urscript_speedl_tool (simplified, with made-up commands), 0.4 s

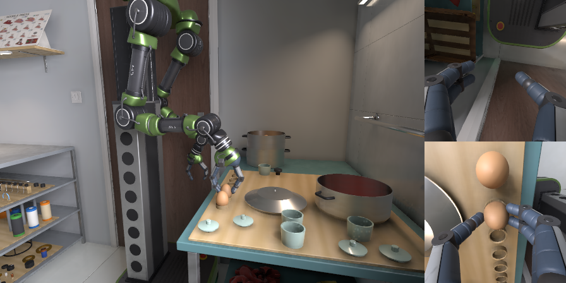R 45 313 799, -3 100 1, -97 -3 23, 33, tips 0 -25 145, 12 25 147, -12 26 147. L -90 452 1330, 14 99 -3, -96 15 23, 64, tips 0 41 145, 12 -40 146, -12 -40 146. Base. Camera 1163, 0 18 98, 100 1 0

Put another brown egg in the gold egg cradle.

right: speedl(in_tool([-0.091, -0.029, -0.140, 0.00, 0.01, -0.32]), a=5)
right: rq_move(218)
right: set_thumb([0.000, 0.000, 0.000])
right: set_index([0.000, -0.003, 0.001])
right: set_middle([0.000, 0.000, 0.000])
left: speedl(in_tool([0.000, 0.000, 0.000, 0.00, 0.00, 0.00]), a=5)
left: rq_move(125)
left: set_thumb([0.000, 0.000, 0.000])
left: set_index([0.000, 0.000, 0.000])
left: set_middle([0.000, 0.000, 0.000])
set_base([0.000, 0.000, 0.000])
